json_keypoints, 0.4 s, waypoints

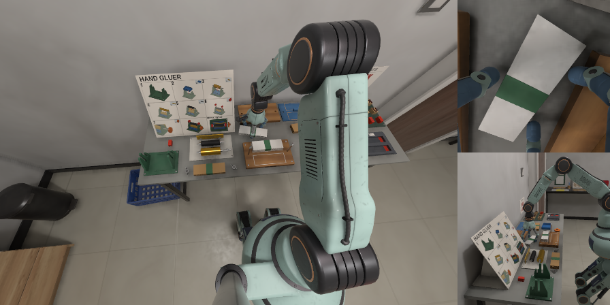R 498 34 24, 0 0 -100, 96 -27 0, 83, tips 0 -49 147, 43 25 147, -43 24 147. Base. Camera 36 205 704, 44 -4 -90, -9 -100 0
{"arm": {"points": [498.5, 34.2, 143.7, 448.7, 47.5, 23.9, 547.4, 19.8, 23.6], "thumb": [0.0, -49.1, 146.7], "index": [43.0, 24.8, 147.0], "middle": [-42.6, 24.4, 147.0]}, "base": [0.0, 0.0, 0.000]}

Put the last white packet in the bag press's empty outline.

{"arm": {"points": [498.3, 34.2, 144.1, 462.0, 43.7, 24.2, 533.9, 23.5, 24.1], "thumb": [0.0, -38.8, 146.8], "index": [36.0, 20.8, 147.0], "middle": [-35.6, 20.4, 147.0]}, "base": [-0.1, 0.2, 0.000]}
